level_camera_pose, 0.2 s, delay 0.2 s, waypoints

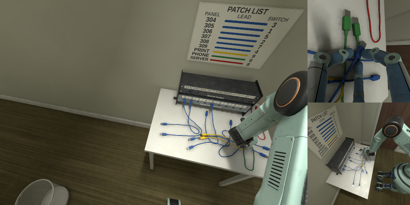R 551 730 311, 67 70 24, 62 -35 -70, 21, tips 0 -20 146, 13 7 144, -17 10 146. Base. Camera 758, 0 79 62, 100 0 0
R638682328567570524562465430021t500500500i500500500m500500500 B500500500

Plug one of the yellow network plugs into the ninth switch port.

R638681328567570525563465430024i504502502
